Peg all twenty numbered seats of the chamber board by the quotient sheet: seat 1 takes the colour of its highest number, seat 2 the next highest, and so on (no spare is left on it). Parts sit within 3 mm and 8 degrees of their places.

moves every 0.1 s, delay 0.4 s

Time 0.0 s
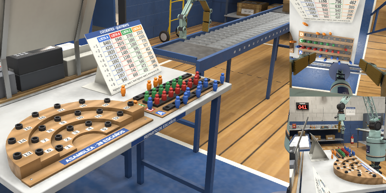C522 R554593662500600500564500577176e626422625

hold
B500504500
B500515500
B500529500
B500542500
B500550500
B500553500
B500552500
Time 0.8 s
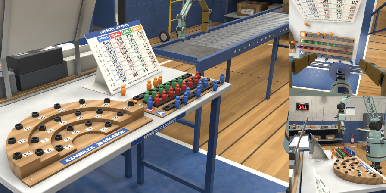C522 R551593659499600500564501577176e624422623

B500547500
B500538500
B500526499
B500512499
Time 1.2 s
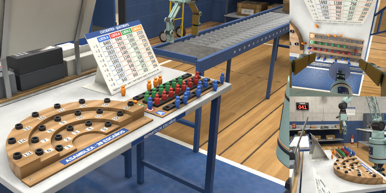C522 R537593642500600500564500577176e611422608

hold
hold
hold
hold
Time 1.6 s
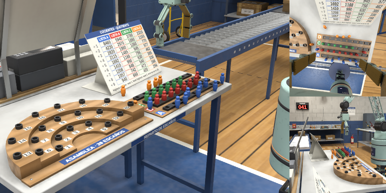C522 R527593630500600501564499577176e600422594

hold
R502505499500500500460
R506512498500500500460
R510521496500500500460
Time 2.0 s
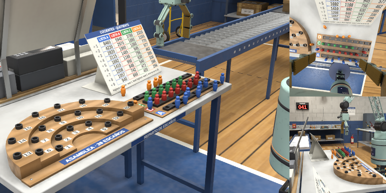C522 R528593631500600500564500577176e599422594

R513528494500500500460
R516535493500500500460
R518539492500500500460
R520541491500500500460
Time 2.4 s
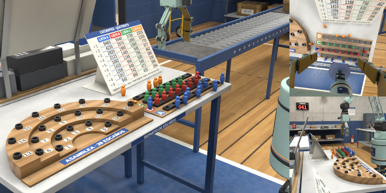C522 R530596630500600500564500577159e598422595

R519540492501500501460
R517536493501500501460
R513531494500500500460
R508522497500500500469
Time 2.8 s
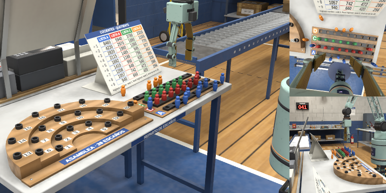C522 R537613627501600500564500577101e591426599

R505515498
R502507499
hold
hold
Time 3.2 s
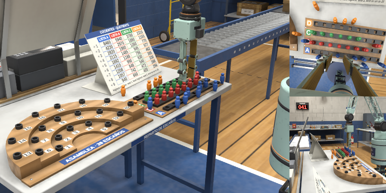C522 R544628624500600500564500577044e581432604

hold
R501514499
R502527498
R500532499
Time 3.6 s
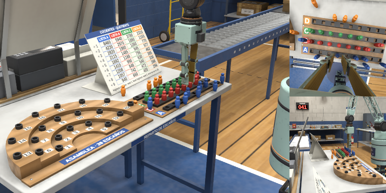C522 R544631624500600500564500577034e578434606

R501525500
R500514500
hold
hold
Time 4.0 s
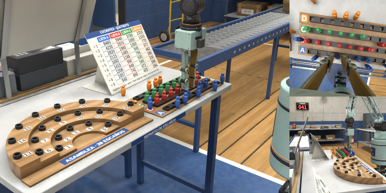C522 R545639624500600500564500577034e573438609

hold
R500501500
hold
R500500500500500500480
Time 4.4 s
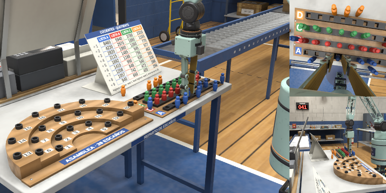C522 R545644623500600500564500577034e566444612

hold
hold
hold
hold
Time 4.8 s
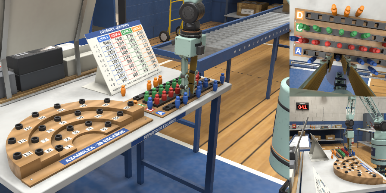C522 R545644624500600500564500577035e566444612

hold
R500496500500500500490
R500489500
R499479499
R496468497
R489465489
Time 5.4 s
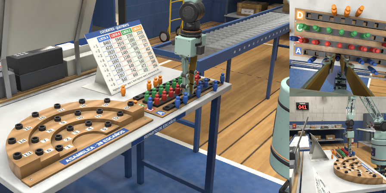C522 R545644623500600500564500577021e566444612

R478471478
R468483470
R463493465
R461499462
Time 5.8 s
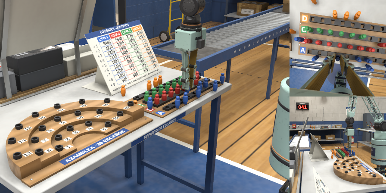C522 R544635623499600501564500577021e574437607

R461502461
R461502461
R460502461
R460502461
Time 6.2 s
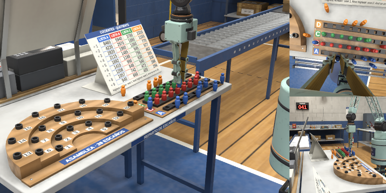C522 R532626611501600502564498577021e575433594

R461502462
R461503462
R461502461
R461503461
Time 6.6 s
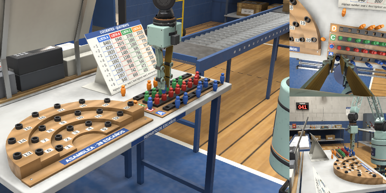C522 R515626594501600502564498577021e567436582

R461503462
R460503462
R460502462
R461502462
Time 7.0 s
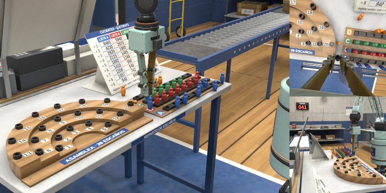C522 R498626578501600502564498577021e558441572

R461503461
R460503461
R460503462
R461503462
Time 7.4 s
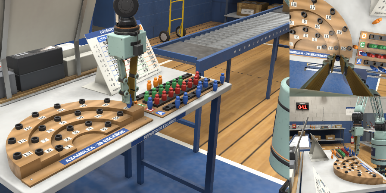C522 R481627561501600502564498577021e550447562

R461503462
R461503463
R461503462
R461503462
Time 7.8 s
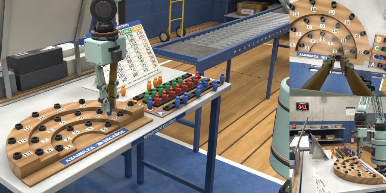C522 R464627544501600501564498577021e541456552

R460503462
R463506465
R468511469
R477515478
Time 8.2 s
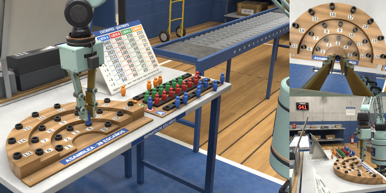C522 R447628528502600501564498577021e533466543

R487517488
R495514496
R499507499
hold
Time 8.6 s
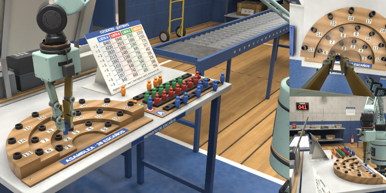C522 R431630512502600501564498577021e525479534

hold
hold
hold
hold
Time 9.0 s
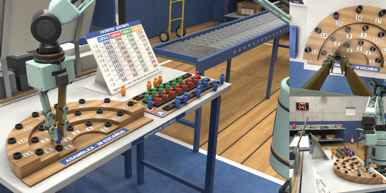C522 R428635509500600500564500577021e522484532

R501501501
hold
hold
hold
R500501500
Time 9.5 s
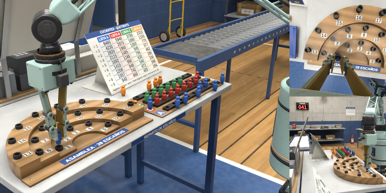C522 R428635509500600500564500577021e522483532

R500504499
R500505499
R500505500
R500505500
R500505500
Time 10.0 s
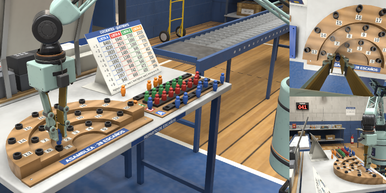C522 R428636509500600500564500577021e522483533

R500505500
R500504500
R500505500
R500505500
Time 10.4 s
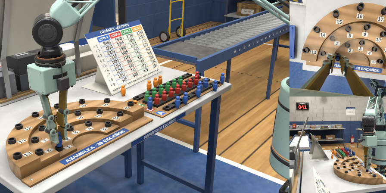C522 R428638509500600500564500577021e521485532

hold
R500502500
hold
R500500500
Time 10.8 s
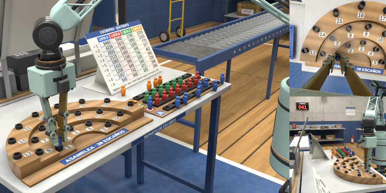C522 R428640509500600500564500577021e521486532

hold
R500500500500500500513
hold
hold
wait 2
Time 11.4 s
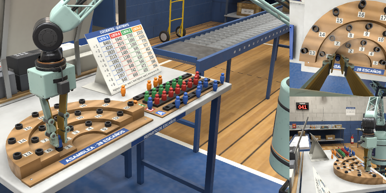C522 R428641509500600500564500577021e520486532

hold
R500496500
R500489500
R501479501
R502469503
R508469510
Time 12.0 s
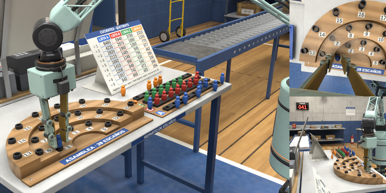C522 R428641509500600500564500577034e520486532

R518479520
R526491529
R531497536
R534500540
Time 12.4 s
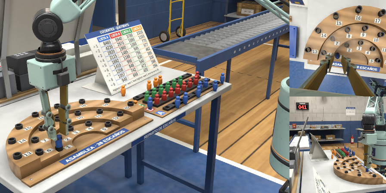C522 R428632509499600500564500577034e523481533

R535501540
R535501539
R535501539
R535501540
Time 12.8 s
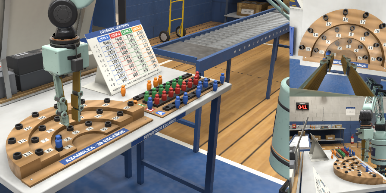C522 R438626521499600500564501577034e531469540

R535501540
R534501539
R535502540
R535501540
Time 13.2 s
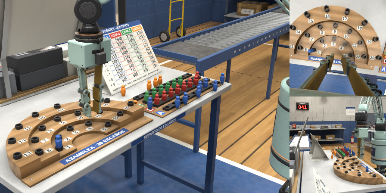C522 R454627539498600499564502577034e538459550

R534501540
R534501540
R535502540
R535502539
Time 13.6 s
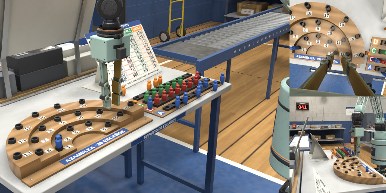C522 R469628557498600499564502577034e545452561

R535502539
R534502540
R534501540
R535501540
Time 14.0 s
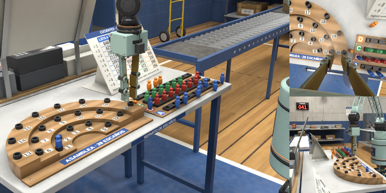C522 R484628574498600499564502577034e552446571

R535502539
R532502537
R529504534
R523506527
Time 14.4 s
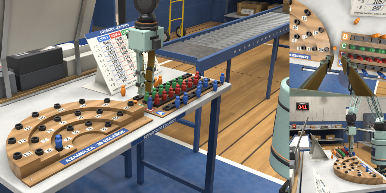C522 R500629592498600499564502577034e559442583

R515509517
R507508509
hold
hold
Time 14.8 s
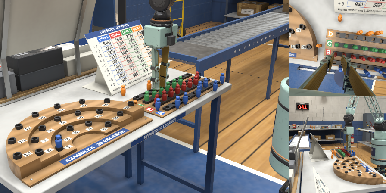C522 R514630608498600499564502577034e565439594

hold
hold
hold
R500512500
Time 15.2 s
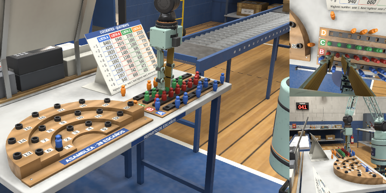C522 R518633613499600499564501577034e565440598

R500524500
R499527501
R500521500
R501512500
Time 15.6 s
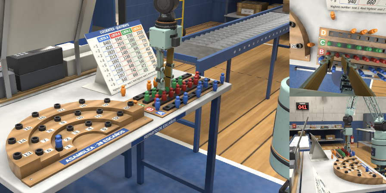C522 R518633613500600500564500577034e564440597

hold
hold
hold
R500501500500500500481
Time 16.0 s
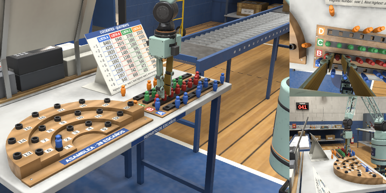C522 R518643613500600500564500577034e556447600

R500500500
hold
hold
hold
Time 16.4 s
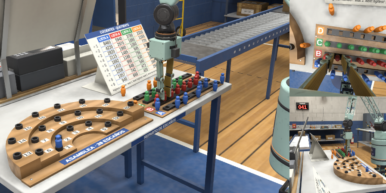C522 R518644613500600500564500577034e555448600

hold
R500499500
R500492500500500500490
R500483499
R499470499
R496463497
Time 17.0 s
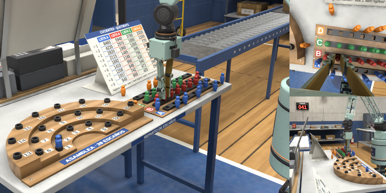C522 R518644613500600500564500577021e555448600

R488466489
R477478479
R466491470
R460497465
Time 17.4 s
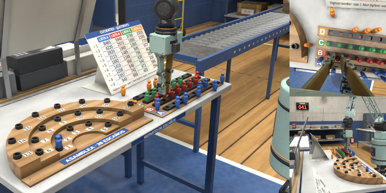C522 R518637613499600501564500577021e561443598

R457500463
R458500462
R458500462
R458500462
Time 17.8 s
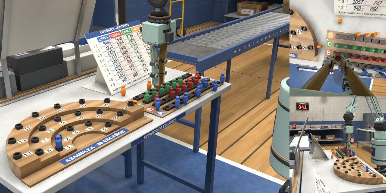C522 R509626605500600501564499577021e565438589

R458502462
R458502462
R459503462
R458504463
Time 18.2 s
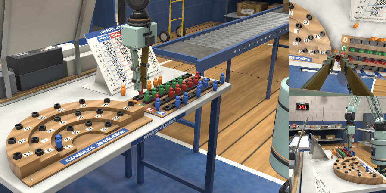C522 R491625589502600502564498577021e556443578

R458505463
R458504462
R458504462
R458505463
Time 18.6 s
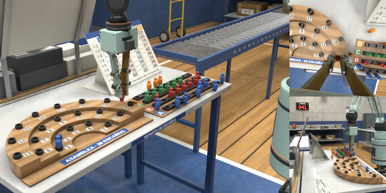C522 R473626572502600501564498577021e547450569

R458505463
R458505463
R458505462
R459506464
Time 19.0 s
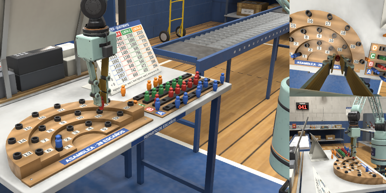C522 R455627555502600501564498577021e537459559

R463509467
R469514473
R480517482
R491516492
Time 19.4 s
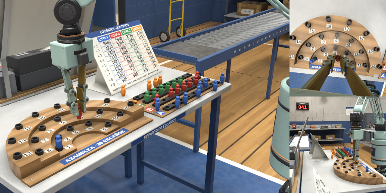C522 R437629539502600501564498577021e528471550

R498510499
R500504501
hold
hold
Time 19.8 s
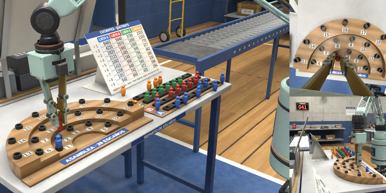C522 R424634527502600501564498577021e520484543

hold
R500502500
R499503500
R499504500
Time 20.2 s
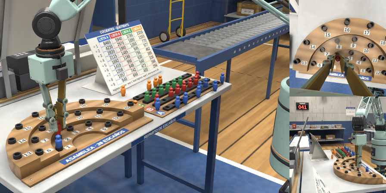C522 R423636527500600500564500577021e519484543

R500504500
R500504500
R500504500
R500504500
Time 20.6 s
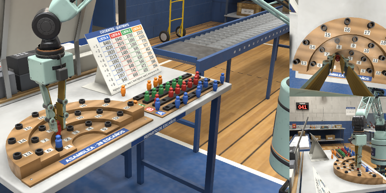C522 R423637527500600500564500577021e519485543

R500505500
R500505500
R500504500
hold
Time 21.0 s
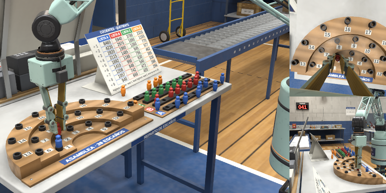C522 R423639527500600500564500577021e518486543

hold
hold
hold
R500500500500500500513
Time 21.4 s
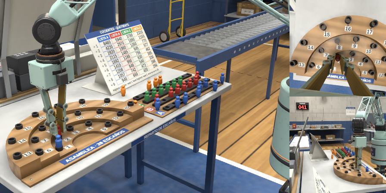C522 R423641527500600500564500577021e518487543

hold
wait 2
R500499500
R500493500
R501484500
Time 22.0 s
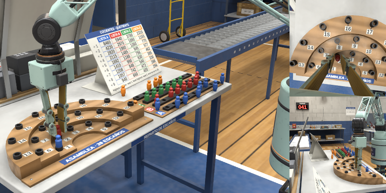C522 R423641527500600500564500577033e518487542

R502472502
R506466505
R519474514500502499500
R531486523500503499500
